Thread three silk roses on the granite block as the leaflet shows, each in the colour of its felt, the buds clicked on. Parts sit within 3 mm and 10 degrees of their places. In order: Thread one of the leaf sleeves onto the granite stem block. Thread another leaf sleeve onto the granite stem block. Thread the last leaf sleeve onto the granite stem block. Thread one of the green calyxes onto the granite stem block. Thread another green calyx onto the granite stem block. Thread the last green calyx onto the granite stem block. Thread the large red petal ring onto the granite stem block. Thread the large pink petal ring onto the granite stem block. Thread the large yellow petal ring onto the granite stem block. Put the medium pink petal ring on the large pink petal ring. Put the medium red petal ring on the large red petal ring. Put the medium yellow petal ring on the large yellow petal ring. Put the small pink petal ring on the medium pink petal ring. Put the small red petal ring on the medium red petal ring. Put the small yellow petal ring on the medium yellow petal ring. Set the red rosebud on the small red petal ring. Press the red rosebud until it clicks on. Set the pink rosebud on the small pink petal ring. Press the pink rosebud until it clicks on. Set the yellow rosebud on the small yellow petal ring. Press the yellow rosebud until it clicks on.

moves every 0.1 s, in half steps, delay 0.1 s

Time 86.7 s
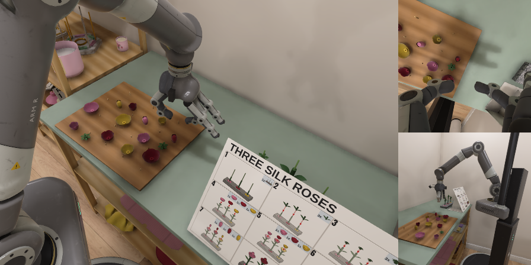C548 R486652402497600497594502466040t500467658i530625657m500530660r470625657e453525333

R411518525496534502500
R411518522497534503500
R411520519497534503500
R412520518497536503500
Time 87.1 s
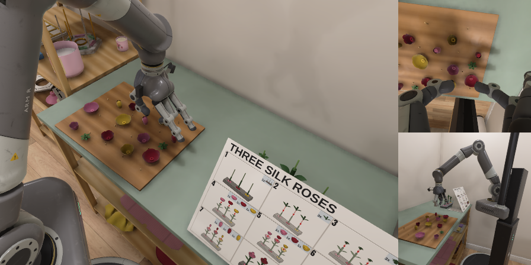C548 R466656407494600495581502442040t500467658i530625657m500530660r470625657e446525338

R411520517496536502500
R410522514497534503500
R410522514497534503500
R412522512497534503500
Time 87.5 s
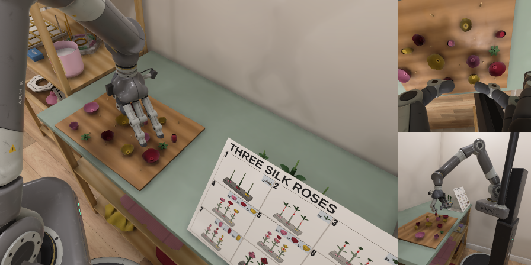C548 R446661411491599494562501422040t500467658i530625657m500530660r470625657e439526342

R411522509497534503500
R411524507499534504500
R411526504499534504500
R412528502499534504500
